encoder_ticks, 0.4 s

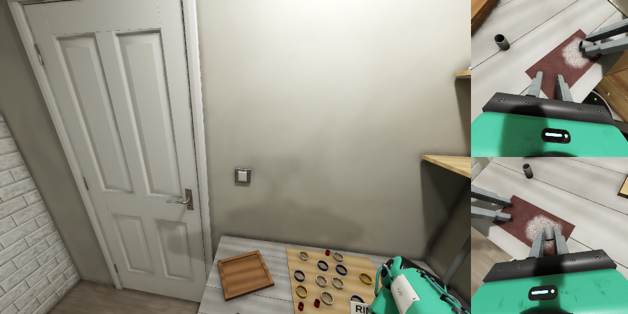R joints 40 56 -123 121 -35 -72 118, 305 -263 780, 70 7 -71, 9 -100 0, 23. L joints 58 11 -118 92 23 -22 38, 380 -156 776, 7 -69 -72, -100 -10 0, 30. Torso joints 772. Base. Camera 137 -39 1604, 85 -38 -35, -41 -91 0
2500,2685,643,3424,1645,1232,3388,23,2705,2169,701,3091,2312,1802,2482,30,772,0,0,2048

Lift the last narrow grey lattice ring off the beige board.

2500,2683,644,3423,1650,1229,3382,36,2704,2163,693,3078,2318,1798,2482,30,772,0,0,2048
